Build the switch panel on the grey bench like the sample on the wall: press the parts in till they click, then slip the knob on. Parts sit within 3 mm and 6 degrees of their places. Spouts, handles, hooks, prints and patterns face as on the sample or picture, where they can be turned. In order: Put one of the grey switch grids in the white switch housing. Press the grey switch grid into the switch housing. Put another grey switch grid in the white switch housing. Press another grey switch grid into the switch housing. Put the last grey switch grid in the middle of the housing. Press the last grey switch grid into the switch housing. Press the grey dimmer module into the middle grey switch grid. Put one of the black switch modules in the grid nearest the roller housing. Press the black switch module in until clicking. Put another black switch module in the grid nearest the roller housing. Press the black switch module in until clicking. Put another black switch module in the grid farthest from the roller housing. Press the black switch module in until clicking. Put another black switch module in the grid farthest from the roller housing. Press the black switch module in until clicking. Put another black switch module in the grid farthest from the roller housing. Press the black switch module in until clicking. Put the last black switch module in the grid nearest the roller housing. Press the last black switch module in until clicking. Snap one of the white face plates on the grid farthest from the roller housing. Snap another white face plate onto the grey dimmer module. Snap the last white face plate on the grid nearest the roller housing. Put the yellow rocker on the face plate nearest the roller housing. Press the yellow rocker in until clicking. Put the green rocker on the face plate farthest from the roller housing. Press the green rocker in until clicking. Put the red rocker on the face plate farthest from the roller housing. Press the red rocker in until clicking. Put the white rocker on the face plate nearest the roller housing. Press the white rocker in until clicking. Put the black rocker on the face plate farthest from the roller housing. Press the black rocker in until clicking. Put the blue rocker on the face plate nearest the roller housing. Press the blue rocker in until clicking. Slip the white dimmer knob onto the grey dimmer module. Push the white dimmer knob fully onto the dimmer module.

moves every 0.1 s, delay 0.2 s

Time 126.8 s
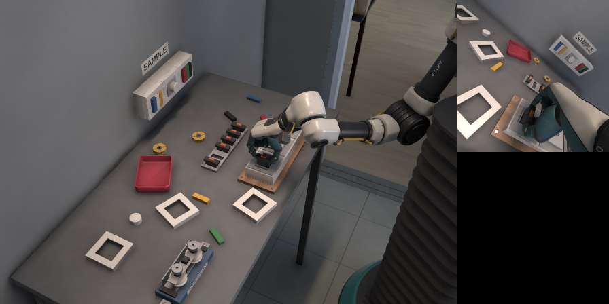C543 R524739502500600500411500545026t515518624i515573625m507545562r490543556l478541551e619716512

R501505499
R501504499
R501505499
R502505499
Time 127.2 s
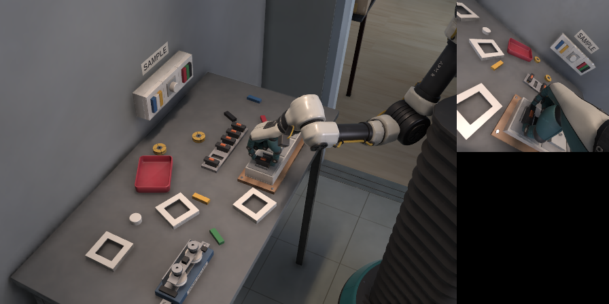C543 R524742502500600500411500545026t515518624i515573625m507545562r490543556l478541551e620716512

R502504499
hold
hold
hold
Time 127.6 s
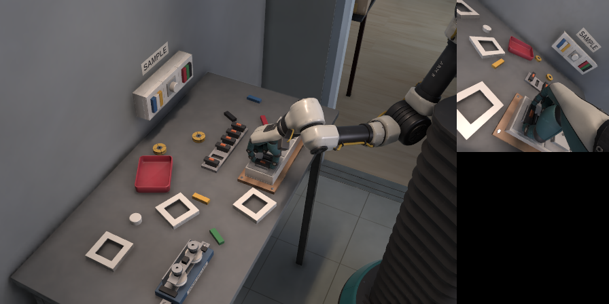C543 R524744502500600500411500545026t515518624i515573625m507545562r490543556l478541551e620717512

Rt500510499i502489498
R501498500t500503500i500497500
Rt500499500i500501500
R501496499t500497500i500503500
R501489499t500495500i500506500m500500501
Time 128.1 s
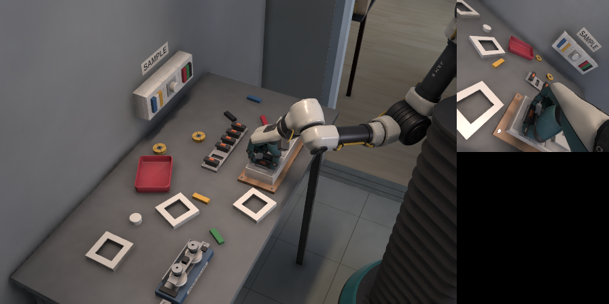C543 R524744502500600500411500545027t514517624i515574626m507545562r490543556l478541551e620717512

R499482500t500492500i500510500m500499505r500499502l501498503
R491484505t500495500i500507500m500498507r500498506l500498505
R482491510i500503500m500498508r500499504
R480499511t501500500m500500506r500499506
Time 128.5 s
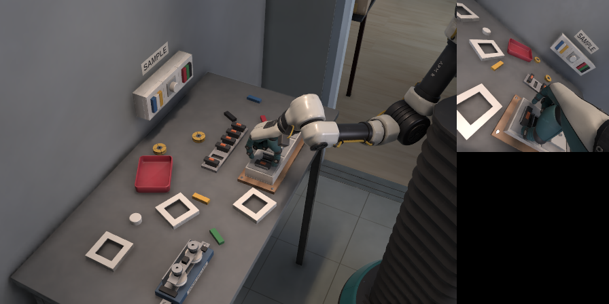C543 R523740502500600500411500545037t514511624i515583626m507544566r490542557l479540553e619716512

R484504509m500501504r500499505l501500502
R493509505r500498503
R500510501m500500501r500500502l501500502
R504511499
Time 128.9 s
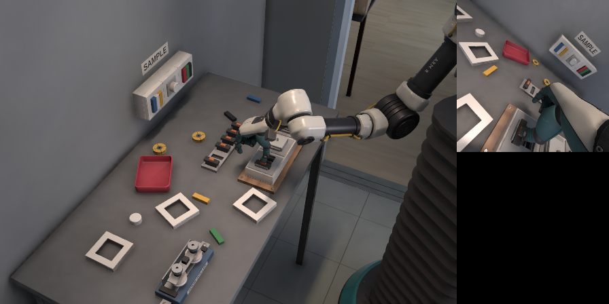C543 R516741507501600500411501545039t515510624i515584626m507544573r490540565l478539557e613714515

R505516500l500500502
R504517501500500500500t500501501
Rt500501501
hold
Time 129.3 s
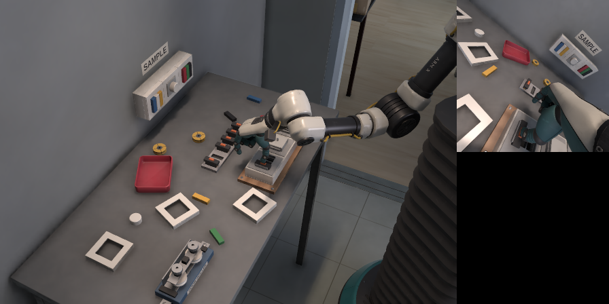C543 R516742507500600499411500545038t515510624i515584626m507543574r490540566l478539559e613714516

hold
R504505499t499488501i500511500
R502496500t499486501
R490490502t499483499
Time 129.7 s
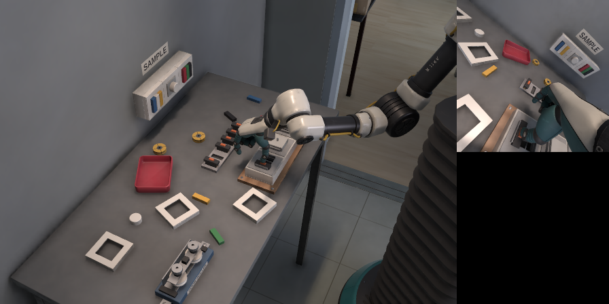C543 R516742507501600498411502545039t516511625i514587626m507543574r490540566l478539559e612714517

R475485504t500492499
R462491507t500501500
R454501509
R453510510t500504500
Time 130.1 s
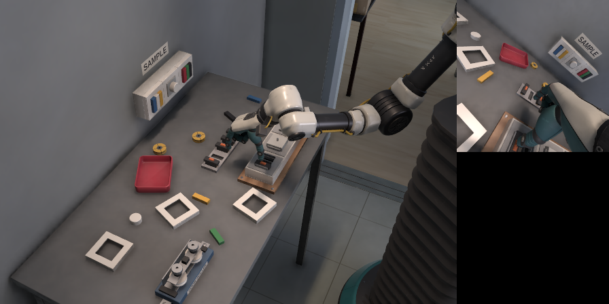C543 R509739509500600499411501545059t515495624i515594626m507543574r490540566l478539559e608711517

R458515509
R472516507
R485513504
R496507501
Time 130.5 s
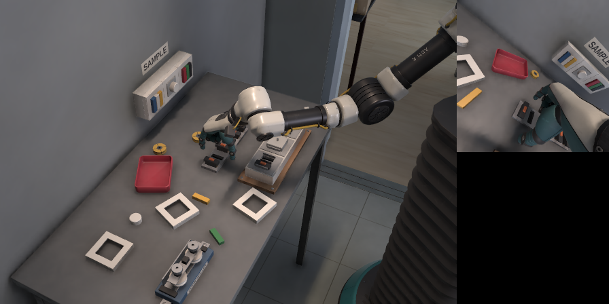C543 R490744513501600499411501545055t515499625i515594626m507543574r490540566l478539559e593700514

hold
hold
R501504499t500505500i500496500
R500510500t500512500i500490500
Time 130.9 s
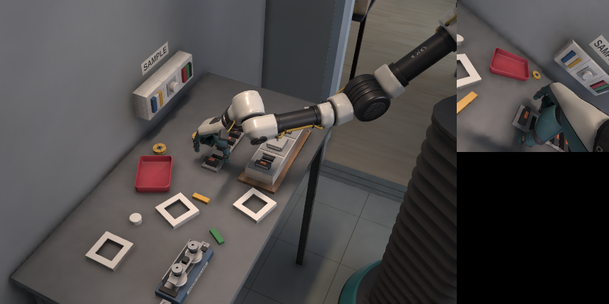C543 R488747513500600499411500545055t515499624i515594626m507543574r490540566l478539559e590697513

R501512500t500511500i500490500
R501509500t500511500i500490500
R502505499t500510500i500490500
Rt500510500i500490500
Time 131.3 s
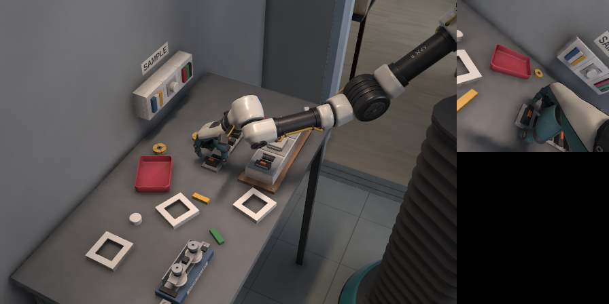C543 R487751513500600499411500545039t515510625i515584626m507543574r490540566l478539559e590696513

Rt500509500i500488500
Rt500504500i500497500
Rt501502499i501494499
Rt501508498i502489497m500500497r500500497l501500498
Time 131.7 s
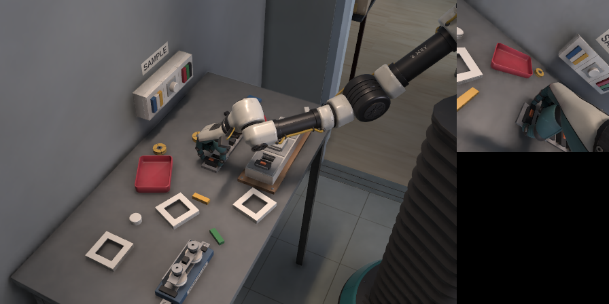C543 R487753513500600499411500545026t514518625i514575626m507543574r490540566l478539559e590696513

Rt501513497i502485496
Ri502487497m500500497r500500497l501501497
Rt501516497i501486497m500500497r500500497
Rm500500497l501500498
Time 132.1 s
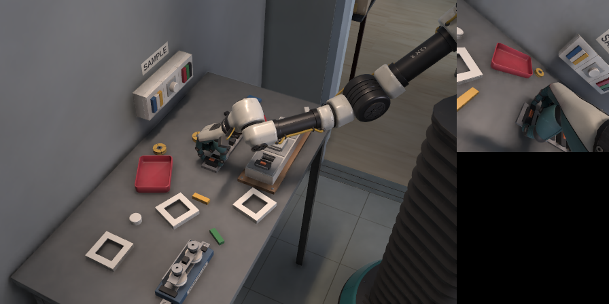C543 R487753513500600499411500545025t515518624i515573625m507543571r490540563l479539557e590696513

R501496500m500500497r500500497l500500498
R503488499
R506479499t501515498m500500497r500501497l500500498
R517473497
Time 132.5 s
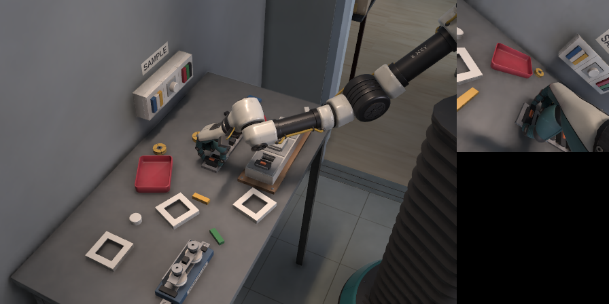C543 R487752513500600499411500545025t515518624i514573625m507544567r490540560l479540555e590696513

R529470495m500500497r500501497l500501498
R541472492
R546476491
R549481490t501515497m500501499r500501499l500501499
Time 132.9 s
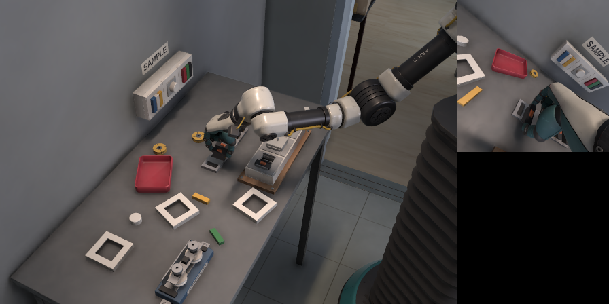C543 R495741512499600499411500545025t515518624i514573625m507544564r490541557l478541552e595702515

R549485490
R547491490
R542496491
R531502494
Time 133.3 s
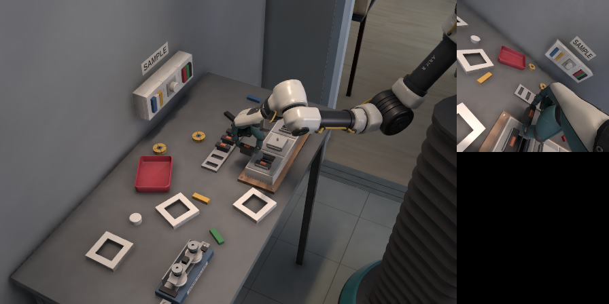C543 R515734508499600499411499545026t515518624i514573625m507544563r490542556l478542551e609712517

R518506496
R508505498
hold
hold
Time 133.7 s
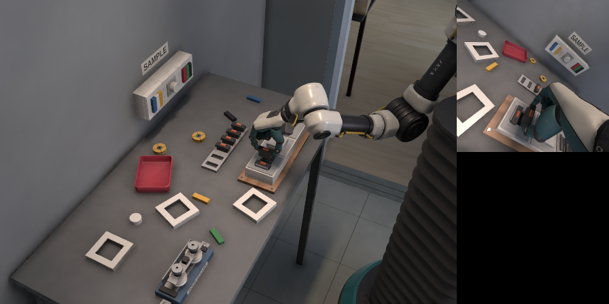C543 R526736506500600499411500545026t515518624i514573625m507545563r490542556l478542551e619717516

hold
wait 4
R501499499
R501502499
R501504499t500515497r500501500
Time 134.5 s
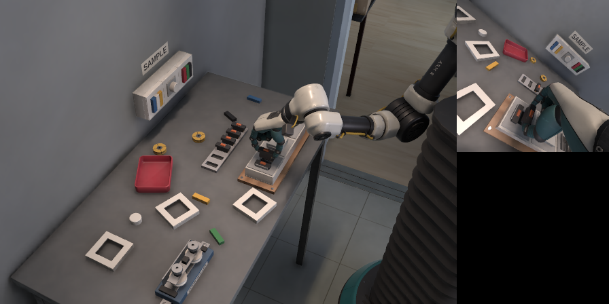C543 R526736506500600499411500545026t515518624i514573625m507545563r490542556l478542551e620717516

R501505500
R501504500
R502504500
R502504499
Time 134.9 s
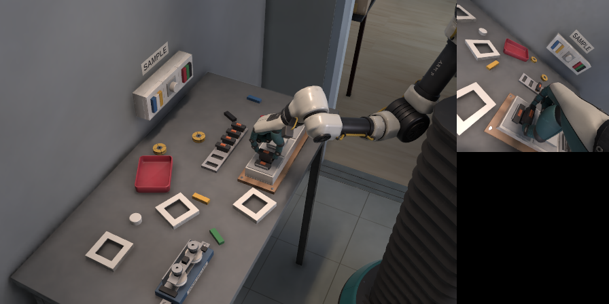C543 R526738506500600499411500545026t515518624i514573625m507545563r490543556l478542551e621717516

R501505499
R501505499
R501504500
R501504500
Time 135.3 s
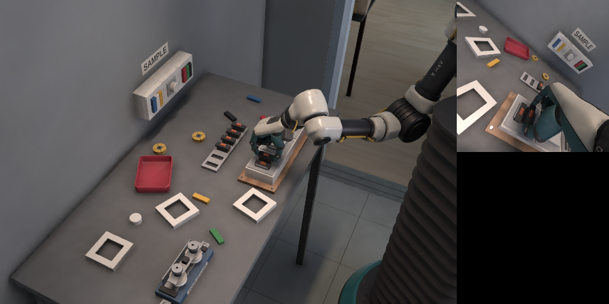C543 R526741506500600499411500545026t514518624i514573625m507545563r490543556l478542551e622718516

R501505499
R501505499
R501504499
hold
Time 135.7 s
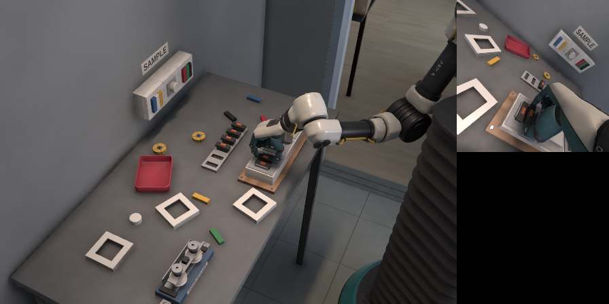C543 R526743506500600500411500545026t514518624i514573625m507545563r490543556l478542551e622718516

hold
hold
Rt500509499i502491499
Rt500502500i500498500
Rt500498500i500502500
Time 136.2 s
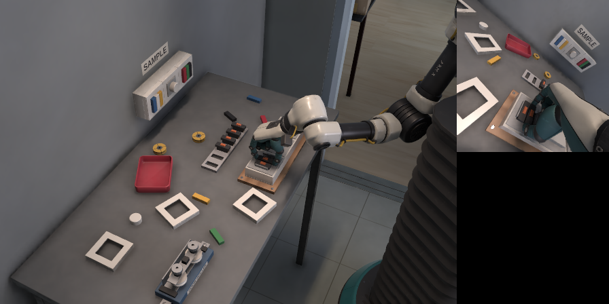C543 R526745506500600499411500545026t514518624i514573625m507545563r490543556l478542551e622718516

Rt500496500i500503500
Rt500492500i500508500m500500502r500499501l500499501
Ri500509500m500499506r500500503l500500503
Rt501496500i501508500r500499504l501498505
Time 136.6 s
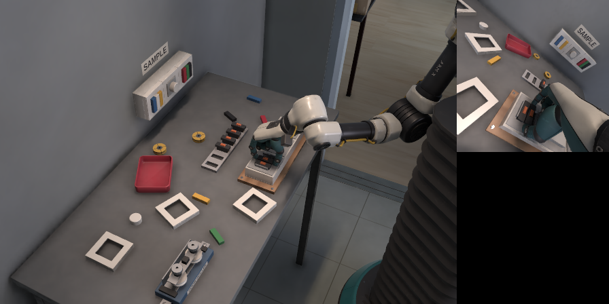C543 R526745506500600499411500545029t514516624i514576625m507545563r490543556l478542551e622718516

Rt501499500i501502500m500500506l500499503
Rm500500506r500497504l501498504
Rr500498504l501499504
R501494499i500499500r500498503l501499503
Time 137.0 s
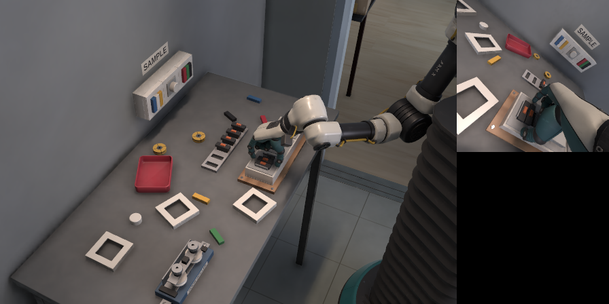C543 R526745506500600499411500545039t515510624i515585625m507544569r490542560l478540555e622718516

R501486499t500501500r500500502
R497482501r500500502l500500501
R488486506
R482494510
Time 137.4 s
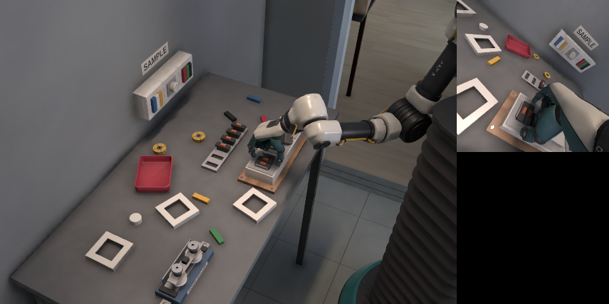C543 R526741506500600499411500545038t515510624i515583625m507543574r490540564l479539559e621717516

R481501511
R486506508
R494508504r500501500
R501510500
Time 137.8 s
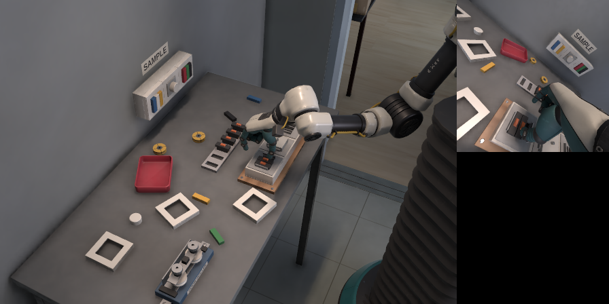C543 R519740509500600499411500545038t515510624i515583625m507543574r490540566l479539560e616715519

R505513500
R505516500
R504517501
hold
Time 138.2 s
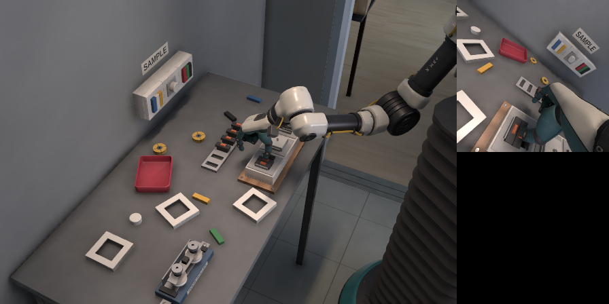C543 R517741510499600499411500545039t515510624i515583625m507543574r490540566l479539560e614715520

Rt499500501
hold
R504515499t499497501i500503500
R504507499t499487501i500511500
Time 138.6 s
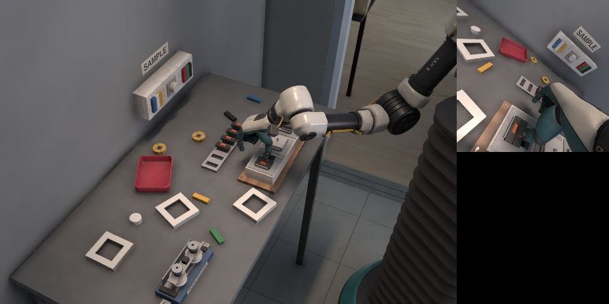C543 R518742511500600498411501545038t516510624i515583625m507543574r490540566l479539560e614715521

R503497500t498485500
R495491506t498482500
R484485514t499490499
R472490523t501501500
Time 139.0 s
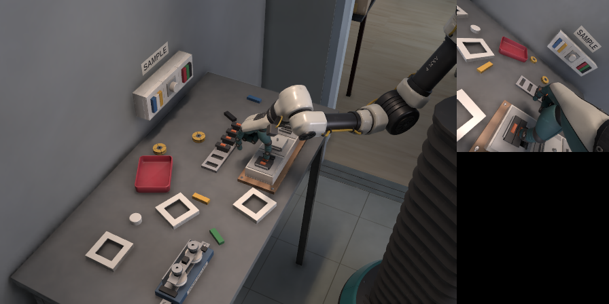C543 R518742511501600498411502545051t515502625i515593625m507543574r490540566l479539560e614715521

R464499529501500501500t501505500
R462508531t501505500
R466514529
R476516521
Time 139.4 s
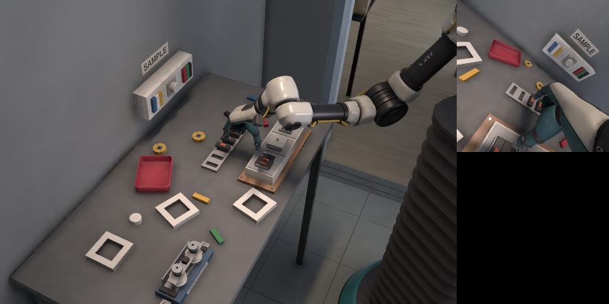C543 R505740521500600500411500545056t515498625i515594625m507543574r490540566l479539560e603708527

R487514511
R496508503
R500502500
hold
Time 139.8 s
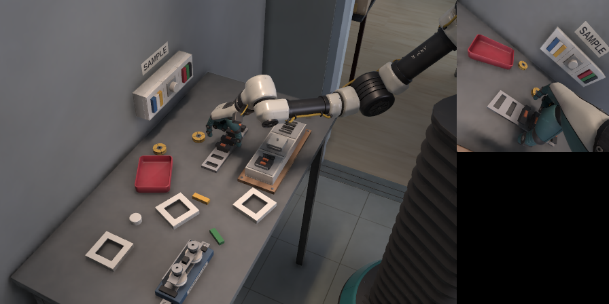C543 R496746529501600500411501545055t515499624i515594625m507543574r490540566l479539560e598705528

hold
R501504500t500509500i500490500
R500509500t500512500i500488500
R500511500t500511500i500488500
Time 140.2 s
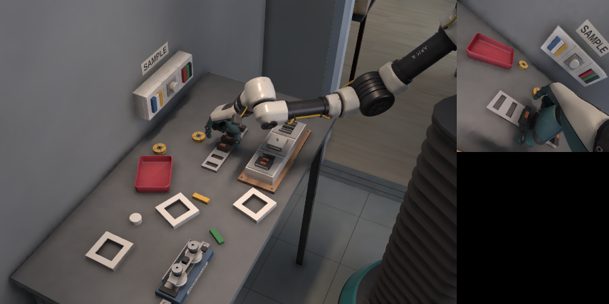C543 R496747529500600500411500545055t515499624i515594625m507543574r490540566l479539560e598705528

R501509500t500510500i500488500
R502505499t500510500i500488500
Rt500509500i500489500
Rt500509500i500498500
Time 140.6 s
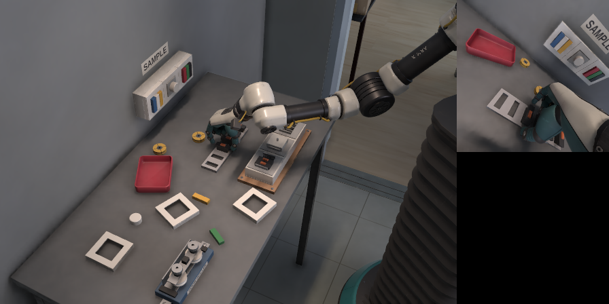C543 R495752529500600500411500545034t515512625i515579625m507543574r490540566l479539560e598705527

Rt500501499i501495499l500500499
Rt501506499i502489498m500500497r500500498l500500498
Rt501510498i502484497r500500497l501500497
Rt501512498m500500497
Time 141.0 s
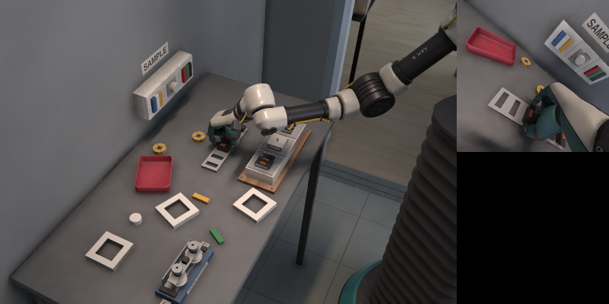C543 R495752529500600500411500545027t515517625i515574626m507543574r490540566l479539559e598705527

Rt501515497i501483496m500500497r500500497l501501497
Rm500500497r499500497
Rt501514498m500500497l500500498
R502497500m500500497r500500497l500500498
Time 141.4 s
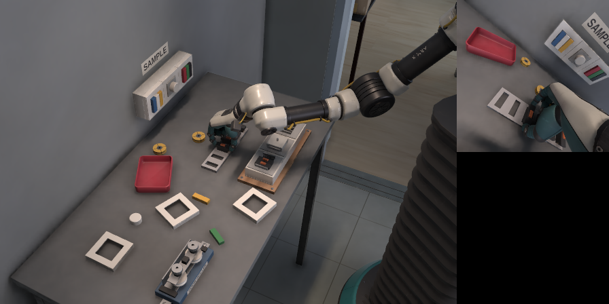C543 R495752529500600500411500545026t515517624i515572625m507544570r491540562l479539556e598705527

R502489500
R505479500m500500497r500501497l500501498
R515471503
R527468506
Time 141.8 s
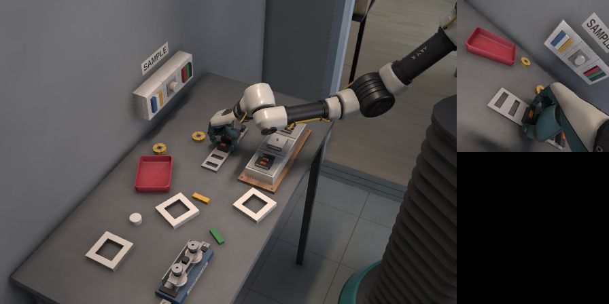C543 R495751529500600500411500545026t515517624i514572625m507544566r490540559l479540554e598705527

R538471509m500501498r500501499l500501499
R544476511
R548483511
R550487511t500515498r499501499l500501499
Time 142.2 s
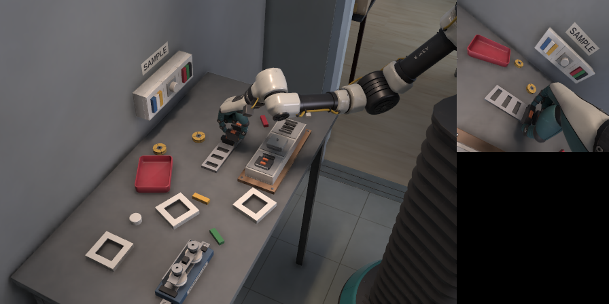C543 R505740531499600500411499546026t515517624i514572625m507544564r490541557l478541552e605708536

R551491511
R550494511
R547498511
R542502510
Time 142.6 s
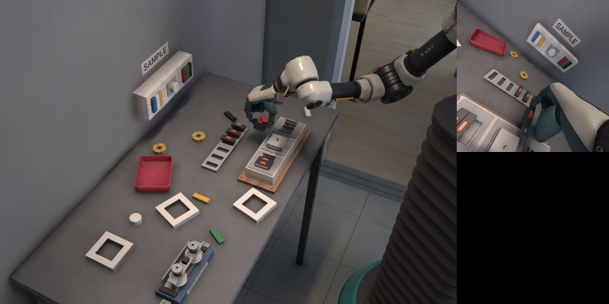C543 R525735536499600500411499545027t515517625i514571625m507545562r490542556l478542551e619711552

R530506506
R517508503
R507506500
hold
